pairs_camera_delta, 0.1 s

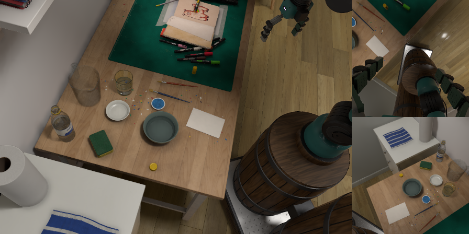R 364 -285 1072, -12 48 87, 94 -23 25, 116. Camera 1873, 11 -49 -87

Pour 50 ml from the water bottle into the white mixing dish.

position x=-36 y=+18 z=-3 rotation rx=+1.5 ry=-2.6 rz=-1.2
